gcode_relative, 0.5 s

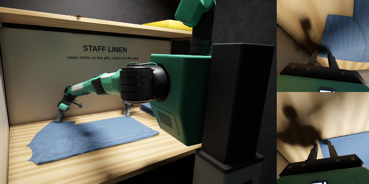R 790 -23 21, -6 18 -98, -99 -12 4, 35. L 838 452 25, 15 40 -91, -91 42 4, 35. Base. Camera -488 525 493, 87 -44 -21, -44 -90 4

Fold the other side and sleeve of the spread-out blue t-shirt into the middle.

T1 G91 G1 X-2.0 Y-0.3 Z-5.0
T2 G91 G1 X-0.8 Y1.4 Z-1.3
